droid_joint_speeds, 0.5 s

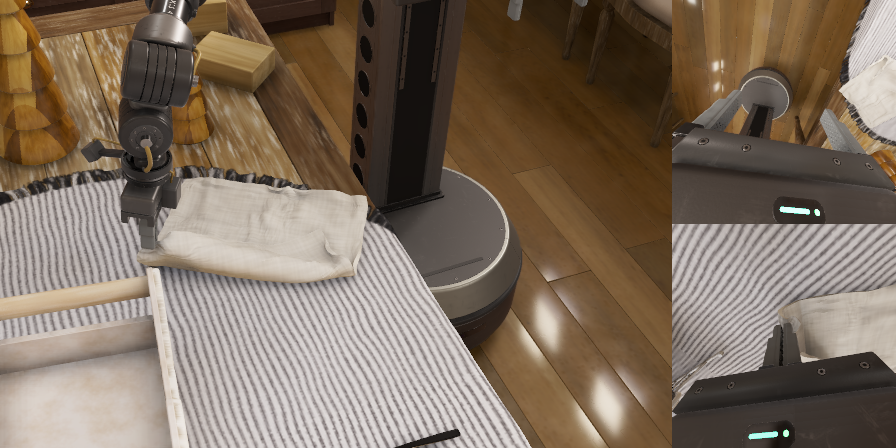R joints 106 66 -124 52 -77 12 16, 451 -735 90, 0 -9 -100, -87 49 -5, 2. L joints 141 -15 -113 79 -61 55 -171, 448 -89 352, 0 0 -100, 0 -100 0, 110. Torso joints 654. Camera 1446 -900 1037, -66 31 -68, 40 92 3

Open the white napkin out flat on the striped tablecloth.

[-0.63, -0.53, -0.47, -1.08, 0.52, 0.96, -0.04, 1.00, 0.00, 0.01, 0.01, 0.02, 0.00, -0.01, 0.01, 0.00, 0.000]
